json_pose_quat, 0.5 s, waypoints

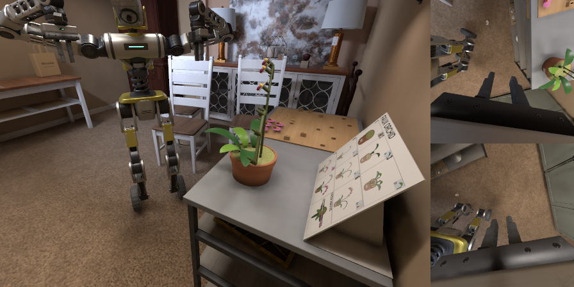R 304 -279 1165, 14 0 -99, 49 -87 7, 19. L 319 276 1155, 13 -3 -99, 97 22 12, 34. Base. Camera 1348 -48 1244, -82 33 -46, 37 93 0
{"right": {"position": [0.304, -0.279, 1.165], "rotation": [0.019, 0.964, 0.256, 0.070], "gripper": 0.019}, "left": {"position": [0.319, 0.276, 1.155], "rotation": [0.062, 0.623, 0.779, 0.030], "gripper": 0.034}, "base": [0.000, 0.000, 0.000]}

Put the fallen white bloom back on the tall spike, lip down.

{"left": {"position": [0.417, 0.273, 1.027], "rotation": [0.111, 0.721, 0.683, -0.028]}}
